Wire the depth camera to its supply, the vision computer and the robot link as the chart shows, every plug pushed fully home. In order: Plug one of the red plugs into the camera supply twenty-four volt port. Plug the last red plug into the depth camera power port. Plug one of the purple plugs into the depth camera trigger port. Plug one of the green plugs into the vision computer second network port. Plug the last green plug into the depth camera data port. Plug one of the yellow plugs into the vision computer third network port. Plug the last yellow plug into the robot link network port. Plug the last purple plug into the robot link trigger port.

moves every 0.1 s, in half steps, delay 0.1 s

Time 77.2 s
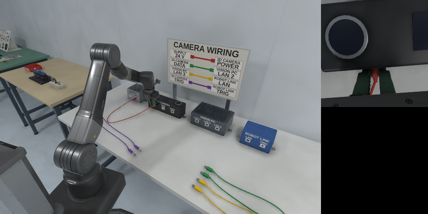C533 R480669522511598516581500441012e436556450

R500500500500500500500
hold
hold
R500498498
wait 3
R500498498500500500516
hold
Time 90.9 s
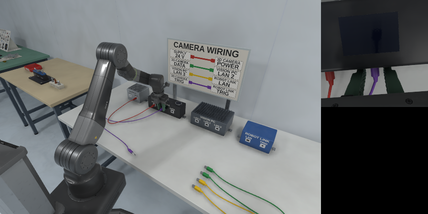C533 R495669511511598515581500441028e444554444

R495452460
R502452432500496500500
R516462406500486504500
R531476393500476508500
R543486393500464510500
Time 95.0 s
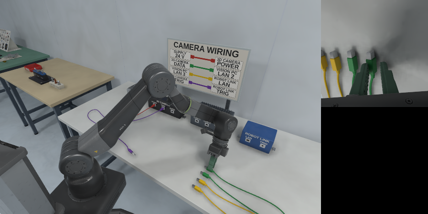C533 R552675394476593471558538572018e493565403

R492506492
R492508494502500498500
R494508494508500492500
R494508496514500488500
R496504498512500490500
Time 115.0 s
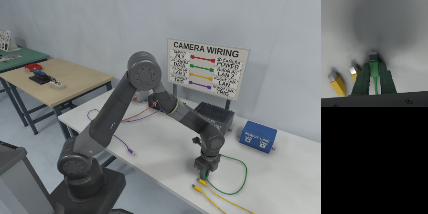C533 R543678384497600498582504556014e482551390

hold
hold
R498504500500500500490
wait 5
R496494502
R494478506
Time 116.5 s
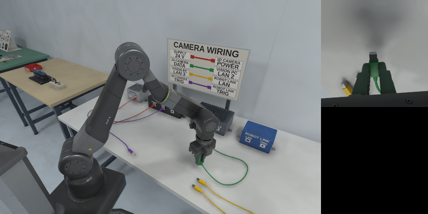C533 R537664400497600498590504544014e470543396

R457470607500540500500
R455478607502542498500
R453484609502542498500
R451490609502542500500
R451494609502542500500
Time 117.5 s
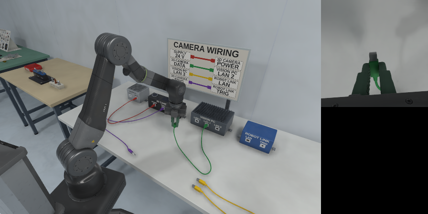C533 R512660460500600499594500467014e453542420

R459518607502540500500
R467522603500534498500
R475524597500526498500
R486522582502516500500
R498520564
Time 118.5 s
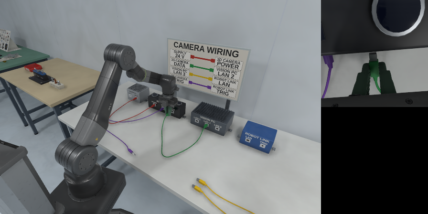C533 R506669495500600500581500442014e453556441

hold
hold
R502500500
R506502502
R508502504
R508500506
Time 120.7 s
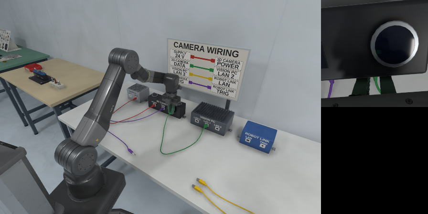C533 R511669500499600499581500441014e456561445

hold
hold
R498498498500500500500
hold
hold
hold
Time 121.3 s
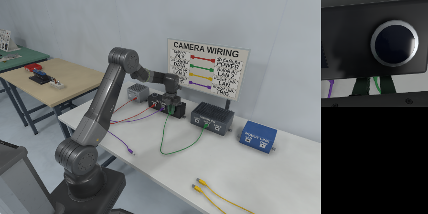C533 R511669500500600500581500441014e456561445

R498498498500500500514
hold
hold
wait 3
R498496500
R496482496
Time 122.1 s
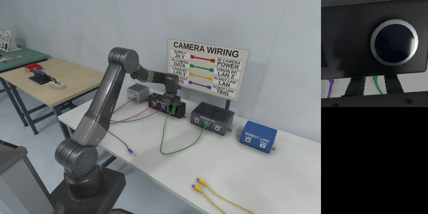C533 R511669500500600499581500441028e456560445

R494466486
R491454460
R492452430502498500500
R500462404502486502500
R511476388502474506500
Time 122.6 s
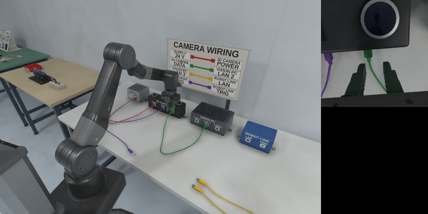C533 R509660489500600501582501443028e453549433

R519486388504462508500
R525492393506454510500
R527494393504452512500
R529494393502452512500
R529496393500452512500
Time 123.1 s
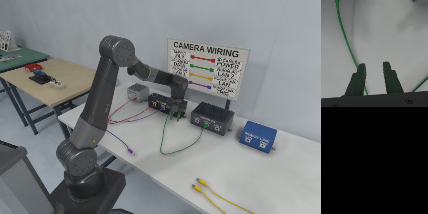C533 R516657459490599502597511479028e458543418

R531498395500450512500
R533498393500450512500
R535498393498452512500
R535500393496452512500
R535502393496450510500
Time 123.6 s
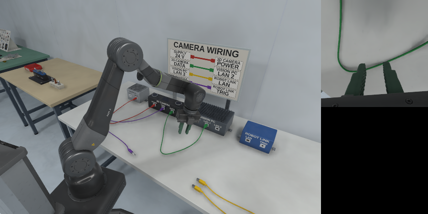C533 R525657430478597495594522524028e468545408

R535504393494450510500
R535504391492452510500
R535506391492452510500
R535508393492454508500
R533510401492462506500
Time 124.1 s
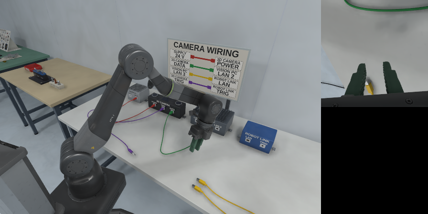C533 R535658400475594479571533562028e477549400

R530512411494474504500
R524512427496486502500
R517512442498494500500
R511508460
R507504476
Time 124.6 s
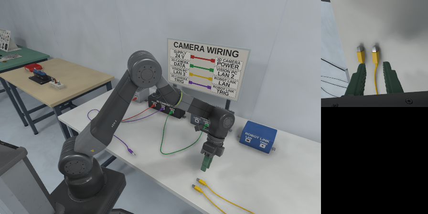C533 R542662379476593471559538572028e483552394

R502502490
hold
hold
R498498500
R496500500500500500490
R492514500
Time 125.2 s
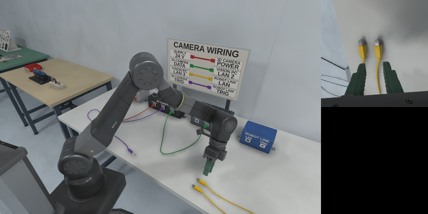C533 R543662377476593471559538572028e483552393

R488532500500498498500
R488544500
R488544502500498500500
R492534502
R496524500
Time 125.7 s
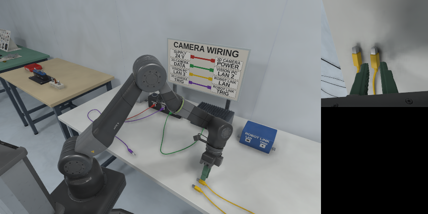C533 R541673377477593471558538572018e487556395

R498518500
R498514500
R496508498
R494502494
R492502492
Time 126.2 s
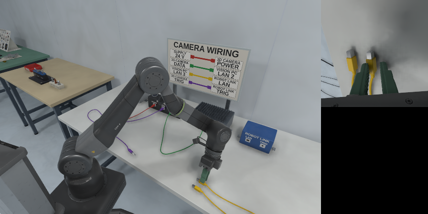C533 R541675377477593470558538572018e488557395

R492504492
R492506492
R492508494502500498500
R494508494510500492500
R494508496516500488500
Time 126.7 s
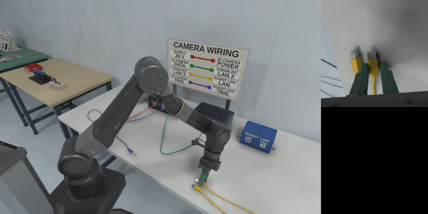C533 R539676375479594473558535573018e487556393

R496504498512500490500
hold
hold
hold
R496500498510500490494
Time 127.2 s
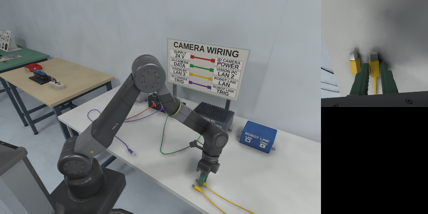C533 R539677375482596478560528575018e485554391

R496500496520500483500
R494500496523500481496
R496502498520500485504
R496502498514500490509
R498502498508500494500
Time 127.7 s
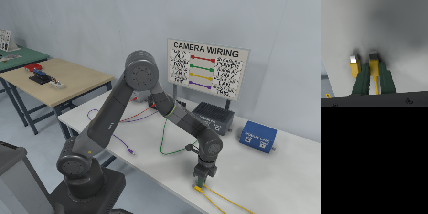C533 R538677374496600495562506578014e480549385

R498504500
R498504500
R498506500
hold
hold
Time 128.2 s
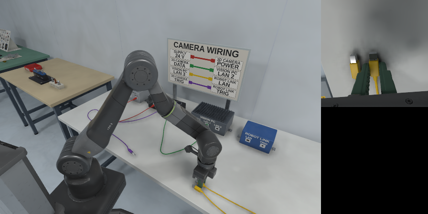C533 R538678374498600497562504578015e480549385

R498504500500500500490
hold
hold
hold
hold
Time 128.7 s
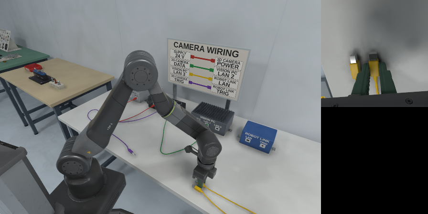C533 R538678374498600497562504578014e480549385

hold
R498500502
R498484504
R502464512498502500500
R513444536500516500500
R524436561500532500500
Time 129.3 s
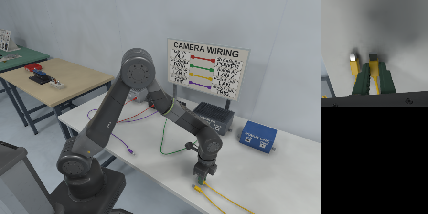C533 R540671378498600497566504575014e477546386

R530446577500546500500
R534458583502558498500
R534470587502562498500
R534476589502564498500
R532486591500564498500
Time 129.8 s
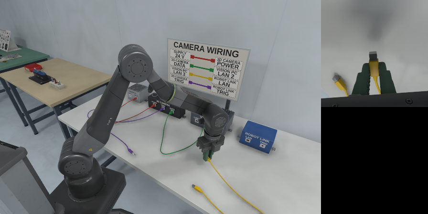C533 R549660401498600499595503531014e476547396

R532492593500564498500
R532498593502564498500
R530506591502564498500
R530512591500564498500
R530516589500562498500
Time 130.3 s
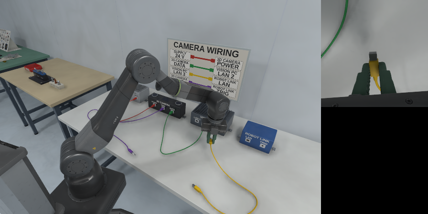C533 R558661426499600500596501471014e481555408

R530520585500554496500
R530524577500542498500
R530524565500526498500
R527520553
R519514537502502498500
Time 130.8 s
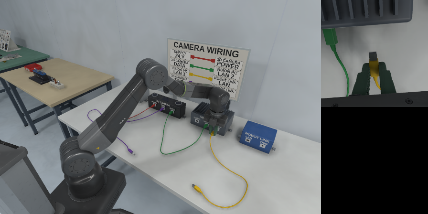C533 R567667446500600499581500442014e488568420

R511508522
R504502508
hold
R498498498
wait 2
R502500502
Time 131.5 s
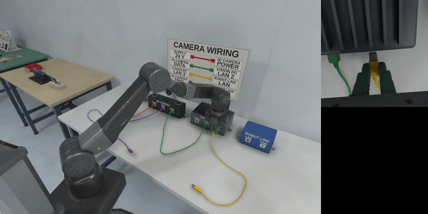C533 R569669449500600500581500442014e489571421

R504504504
R506504504
R506500506
R504496506
R504498508
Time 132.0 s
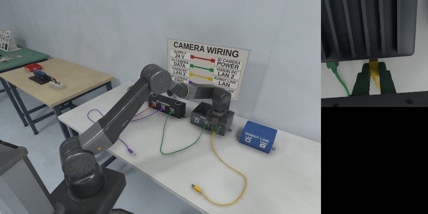C533 R571670451500600500581500442014e490573422

R504498508
R504498508
R504498506
R506500508
R506500510
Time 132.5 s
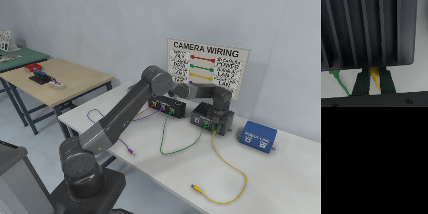C533 R572669452500600500581500442014e491576424

R506500510
R508500510
R510500514
R510500514
hold
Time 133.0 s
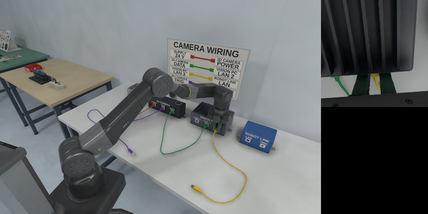C533 R573669454499600499581500442014e492578425

hold
R502500504
R500500502
hold
R500500502
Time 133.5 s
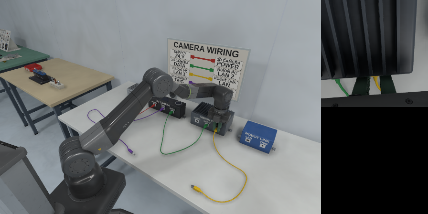C533 R573669454500600500581500441014e492578425

R500500502500500500500
hold
hold
R498498500
hold
hold
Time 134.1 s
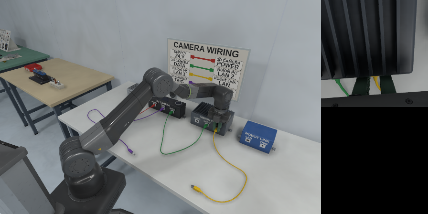C533 R573669454500600500581500441014e492577425

hold
hold
hold
hold
hold
R498498498500500500514
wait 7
R496496500
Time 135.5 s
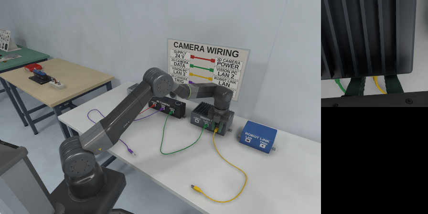C533 R573669454500600499581500441028e492577424

R496486498
R494472494
R481458473
R463448451
R454450439
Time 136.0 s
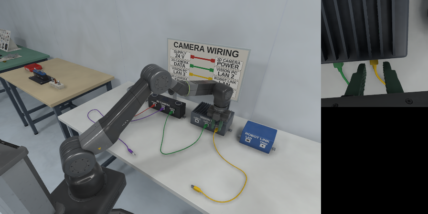C533 R569661449500600500581500441028e488569420

R452464437
R455476443500500500500
R463484451
R473490465
R483492480
